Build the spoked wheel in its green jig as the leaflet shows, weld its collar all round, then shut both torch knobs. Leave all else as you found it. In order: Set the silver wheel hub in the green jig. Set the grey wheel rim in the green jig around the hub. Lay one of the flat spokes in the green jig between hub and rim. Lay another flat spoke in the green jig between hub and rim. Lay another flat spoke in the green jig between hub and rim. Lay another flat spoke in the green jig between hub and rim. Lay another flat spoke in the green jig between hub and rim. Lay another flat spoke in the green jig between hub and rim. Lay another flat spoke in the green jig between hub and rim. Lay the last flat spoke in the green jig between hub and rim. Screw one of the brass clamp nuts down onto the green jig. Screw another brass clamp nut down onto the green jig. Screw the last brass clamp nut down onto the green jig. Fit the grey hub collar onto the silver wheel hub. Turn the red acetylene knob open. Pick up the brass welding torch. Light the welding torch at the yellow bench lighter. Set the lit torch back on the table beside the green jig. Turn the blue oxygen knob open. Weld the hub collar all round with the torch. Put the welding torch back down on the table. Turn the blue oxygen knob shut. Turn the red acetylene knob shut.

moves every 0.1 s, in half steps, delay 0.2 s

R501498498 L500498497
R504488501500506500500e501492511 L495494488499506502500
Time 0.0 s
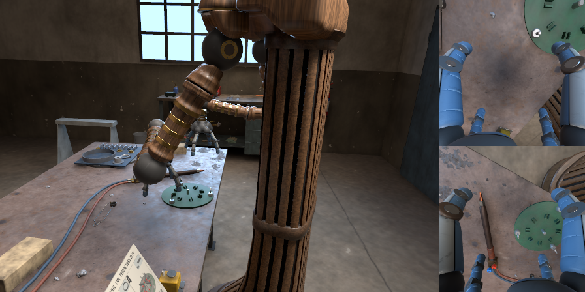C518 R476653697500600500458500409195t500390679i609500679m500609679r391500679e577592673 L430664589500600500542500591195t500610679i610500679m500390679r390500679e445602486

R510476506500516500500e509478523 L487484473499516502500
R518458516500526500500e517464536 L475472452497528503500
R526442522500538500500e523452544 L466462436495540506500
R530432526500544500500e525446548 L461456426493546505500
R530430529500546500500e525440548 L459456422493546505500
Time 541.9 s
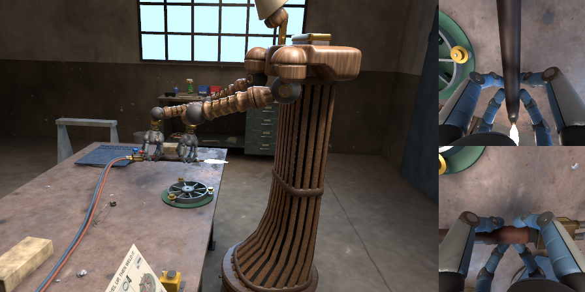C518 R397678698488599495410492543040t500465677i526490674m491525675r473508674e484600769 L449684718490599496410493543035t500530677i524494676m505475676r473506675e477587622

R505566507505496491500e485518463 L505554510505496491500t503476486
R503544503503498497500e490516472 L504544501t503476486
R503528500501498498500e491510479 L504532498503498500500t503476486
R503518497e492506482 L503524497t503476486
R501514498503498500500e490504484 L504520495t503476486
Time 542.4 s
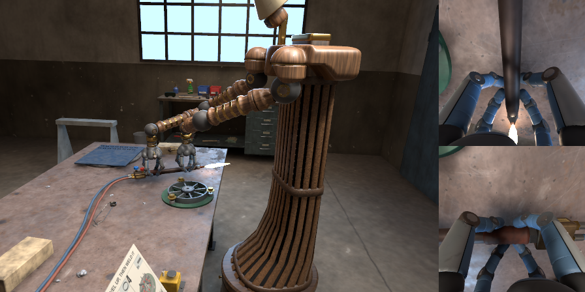C518 R398699701500600499409500541040t500465677i526490674m491525675r473508674e481605761 L450699722501600500409500541035t500530677i524494676m505475676r473505675e483593628

R501506498e491502487 L504512495500500500500t503476486r523476485
R501498498e492500491 L503504497t503476486
R501490498500498500500e492496493 Lt503476486
Re492496493 Lt503476486
Lt503476486
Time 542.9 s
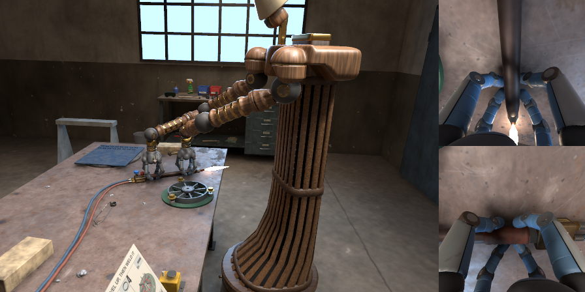C518 R398705701500600500409500541040t500465677i526490674m491525675r473508674e481606759 L450704722501600501409501541035t500530677i524494676m505475676r473505675e485596630

R503496497t500513494i486504493m504484492r515496493 Lt503476486
Rt500501500i498501500m501498500r502500500 L504496495500498500500t503476486
Rt500499500i501500500m500501500r499500500 Lt503476486
Rt500499500i502501500m501502500r498499500 Lt503476486
Rt500499499i502501499m501502499r498499499 Lt503476486
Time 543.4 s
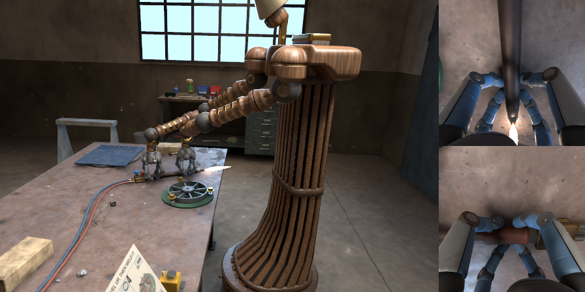C518 R398705701500600500409500540043t500464678i527489675m489526675r472509675e481606759 L450704721501600501409501541035t500530677i524494676m505475676r473505675e485596630

Rt500498500i502501500m502502500r498499500 Lt503476486
Rt500491500i513504502m504515502r489496502 Lt503476486
Rt500488501i519508504m505521503r483493503 L503492500t503476486
Ri516509504m508518503r486494503 Lt503476486
Rt500498501m506508502r492496502 Lt503476486
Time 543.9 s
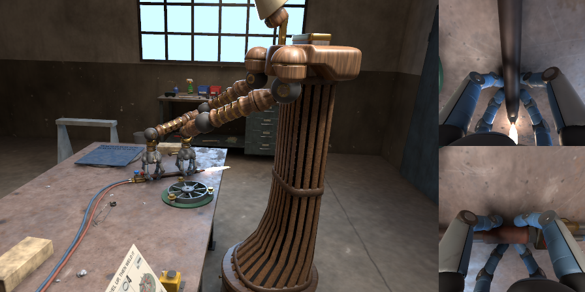C518 R398705701500600500408500540052t500459678i532490675m491531676r467508675e480606759 L450705721501600501409501541035t500530677i524494676m505475676r473505675e485596630

R504488498m505502501r497498501 Lt503476486
R504468498 Lt503476486
R503444500i500501500r499499500e491478513 Lt503476486
R503426500e487468518 Lt503476486
R501424498e490468515 L503494497t503476486
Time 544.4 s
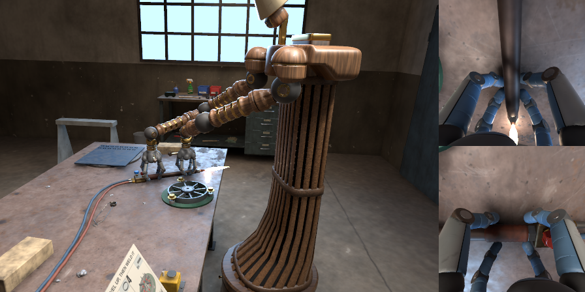C518 R398702701500600500408500540076t500452679i547499679m500548679r453501678e481605760 L450704722501600501409501541035t500530677i524494676m505475676r473505675e485596630

R501436498e491476508 Lt503476486
R503458500e492484503 Lt503476486
R501480498 Lt503476486
Lt503476486
Lt503476486
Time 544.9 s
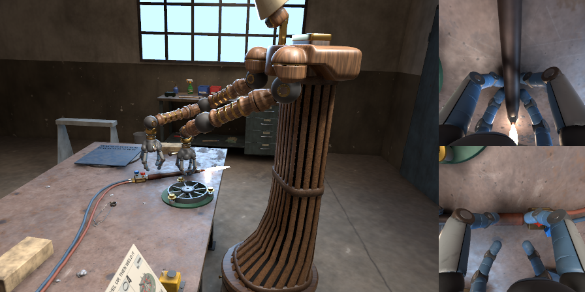C518 R398685701500600500408500540076t500452679i547500679m500548679r453500678e479598765 L450704722501600501409501541035t500530677i524494676m505475676r473505675e485596630

Lt503476486
Lt503476486
Lt503476486
R503496497 Lt503476486
Lt503476486
Lt503476486
Lt503476486
Lt503476486
Ri501500500 Lt503476486
Rt500493502i513500503m500507502r488500503 Lt503476486
Rt500477504i538500505m500526505r463500505 Lt503476486
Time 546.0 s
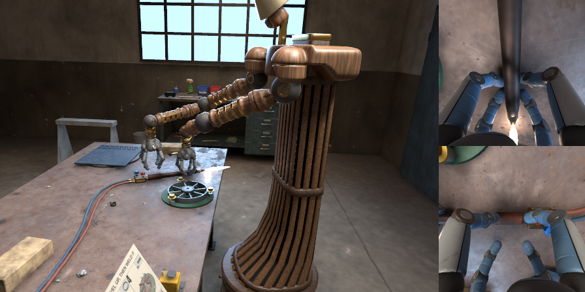C518 R398684701500600500408500540076t500452679i547500679m500548679r453500678e479598765 L450704722501600501409501541035t500530677i524494676m505475676r473505675e485596630

Rt500451503i571500495m500547503r428500495 Lt503476486
Rt500452499i576500482m500551498r419500480 Lt503476486
Rt500464496m500538495r439500475 Lt503476486
Rt500484496i524500487 Lt503476486
Rt500492498i515500489r487500490 Lt503476486
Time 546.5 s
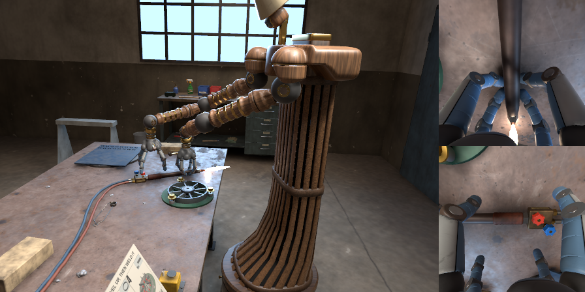C518 R398684701500600500408500540175t500402682i622500674m500597682r375500673e479598765 L450704722501600501409501541035t500530677i524494676m505475676r473505675e485596630

Ri511500492 Lt503476486
Rt500498499i509500493 Lt503476486
Rt500505500m500499500 Lt503476486
R495498496500492500500t500513500m500493500 Lt503476486
R484498494500482500500m500489500 Lt503476486
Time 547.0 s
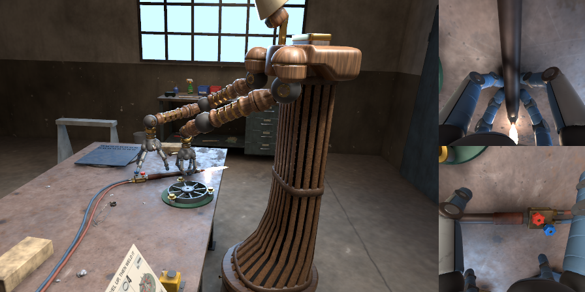C518 R398684701500600500408500540195t500390679i645500658m500609679r354500657e479598765 L450704722501600501409501541035t500530677i524494676m505475676r473505675e485596630

R471498491500470500500t500509499m500489499 Lt503476486
R462498489500460500500t500505499m500490499 Lt503476486
R458498487500454503500t500505500m500489500 Lt503476486
R455496488500454503500t500505500m500488500e463476463 Lt503476486
R455496488500454500500t500506500m500488500e463476457 Lt503476486
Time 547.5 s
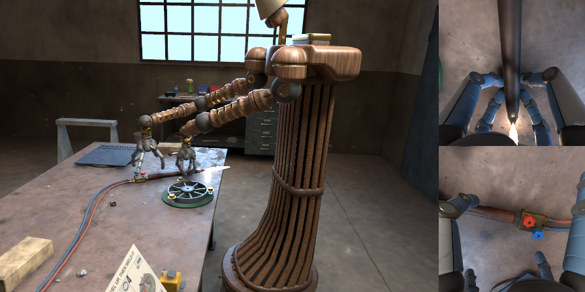C518 R389685698501600500400501509166t500407679i646500658m500592679r354500657e472594758 L450704722501600501409501541035t500530677i524494676m505475676r473505675e485596630

R455496488500454500500t500507500m500488500e466480454 Lt503476486
R458498487500456503500t500508500m500488500e470484455 Lt503476486
R459498489500458503500t500508500m500488500 Lt503476486
R468496491500466503500t500508500m500488500 Lt503476486
R480496493500476503500t500508500m500488500 Lt503476486
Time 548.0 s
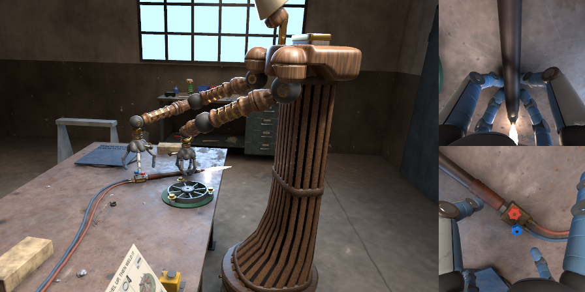C518 R377685696501600500405501470140t500416679i646500658m500576679r354500657e465589750 L450704722501600501409501541035t500530677i524494676m505475676r473505675e485596630

R490498496500488503500t500508500m500488500 Lt503476486
Rt500508500m500488500 Lt503476486
Rt500509500m500488500 Lt503476486
R504496498500500500500t500512500m500488500 Lt503476486
Rt500512500m500488500 Lt503476486
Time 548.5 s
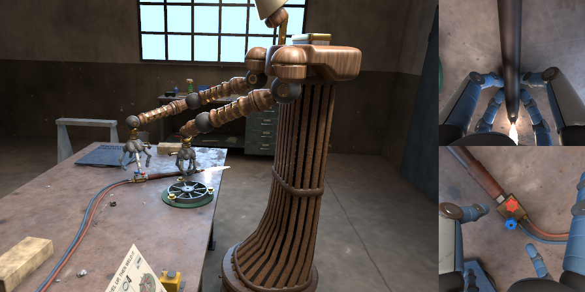C518 R373685695500600500410500456109t500429679i646500658m500558679r354500657e462588745 L450704722501600501409501541035t500530677i524494676m505475676r473505675e485596630

Rt500512500m500488500 Lt503476486
Rt500512500m500488500 Lt503476486
Rt500512500m500488500 Lt503476486
Rt500512500m500488500 Lt503476486
Rt500512500m500494500 Lt503476486
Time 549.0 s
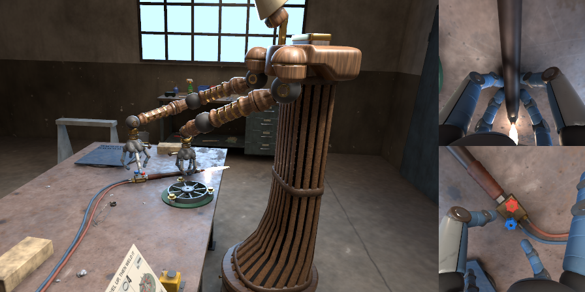C518 R373685695500600500410500455073t500448679i646500658m500540679r354500657e462588745 L450704722501600501409501541035t500530677i524494676m505475676r473505675e485596630

Rt500512500m500495500 Lt503476486
Rt500512500 Lt503476486
Rt500502499m500493498 Lt503476486
Rt500508496i497500502m500484493r503500503 Lt503476486
R504500498t500503500i500500499m500500499r500499500 Lt503476486
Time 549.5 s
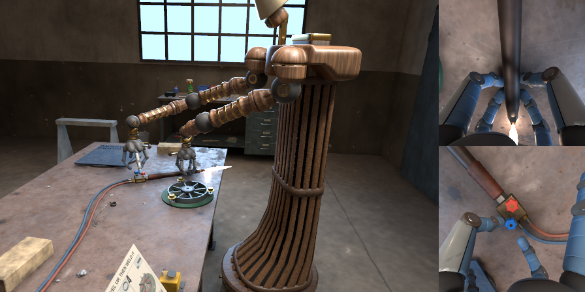C518 R373685695500600500410500455044t500467679i646500658m500531679r354500657e462588745 L450704722501600501409501541035t500530677i524494676m505475676r473505675e485596630

R506510500t500507498i498500501m500495497r502500501 Lt503476486
R508520499t500509496i494500505m500491495r504500504 Lt503476486
R508524499t500499502i502500499m500506503r499500499 Lt503476486
R506522500t500498501i502500499m500503502r499500499 Lt503476486
R503518500t500495503i504500496m500511505r497500497 Lt503476486
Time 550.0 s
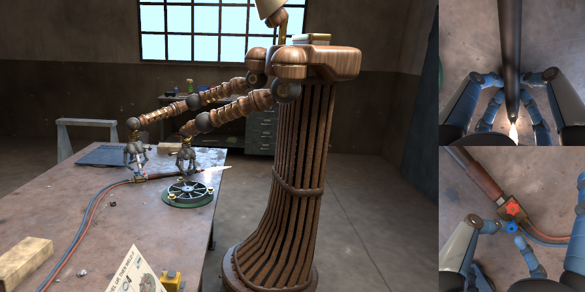C518 R374689695500600500410500455023t500476675i641500661m500518673r357500660e462589744 L450704722501600501409501541035t500530677i524494676m505475676r473505675e485596630

R503516500t500498501 Lt503476486
Lt503476486
Lt503476486
Lt503476486
R503496497t500503500i501500500m500497500 Lt503476486
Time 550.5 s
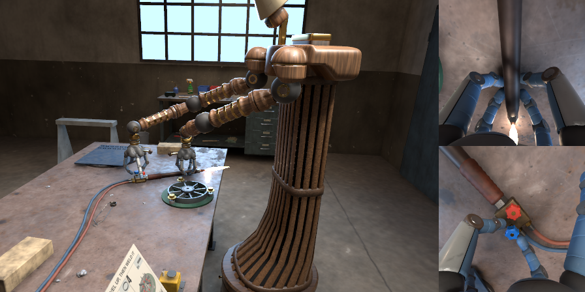C518 R374693695500600500410500455039t500470679i645500658m500529678r354500657e463592742 L450704722501600501409501541035t500530677i524494676m505475676r473505675e485596630

Rt500509500m500491500 Lt503476486
Rt500511500m500489500 Lt503476486
Rt500503499i498500502m500496498r501500501 Lt503476486
Rt500506497i496500504m500491495r505500505 Lt503476486
Rt500509495i492500507m500487493r508500506 Lt503476486
Ri491500508m500487494r508500506 Lt503476486
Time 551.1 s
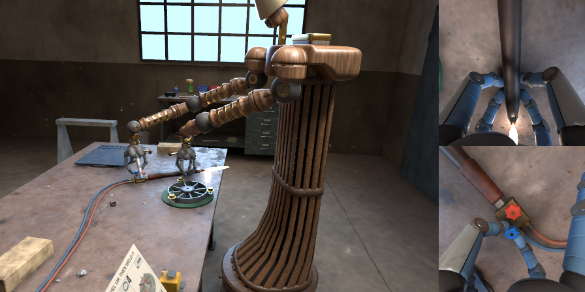C518 R374693695500600500410500455023t500479679i646500657m500521679r354500657e463592742 L450704722501600501409501541035t500530677i524494676m505475676r473505675e485596630

Ri491500507r508500506 Lt503476486
Ri491500507r508500506 Lt503476486
Ri492500505r508500505 Lt503476486
Ri493500505r508500505 Lt503476486
R504496498500488500500r508500505e492494491 Lt503476486
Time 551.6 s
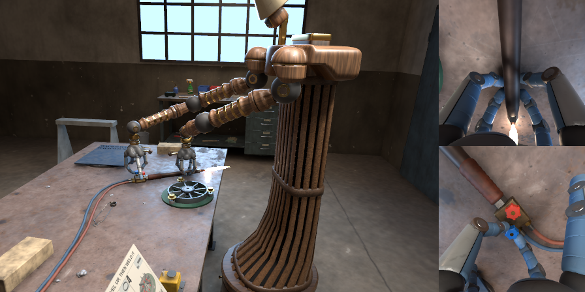C518 R374693695500600500410500455020t500480678i635500667m500519677r365500666e463592742 L450704722501600501409501541035t500530677i524494676m505475676r473505675e485596630

R504496498500454500500i495500503r508500505 Lt503476486
R503498500502424501500i500501500r509500505 Lt503476486
R503496500502412501500e492490491 Lt503476486
R503496500500410500500i500500499m502488494r506500503 Lt503476486
R501498498500410500500i500499500r504500502 Lt503476486
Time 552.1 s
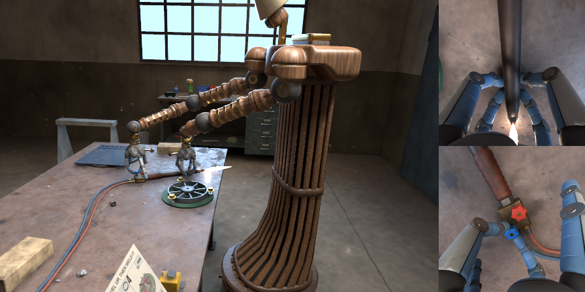C518 R374693695500600500429500429020t500480678i626500673m499519677r378500674e462591743 L450704722501600501409501541035t500530677i524494676m505475676r473505675e485596630

R501496498500422500500i499499501e494494489 Lt503476486
R503496500500456500500i496500502 Lt503476486
Ri499500501r501500500 Lt503476486
Ri502500499 Lt503476486
Lt503476486
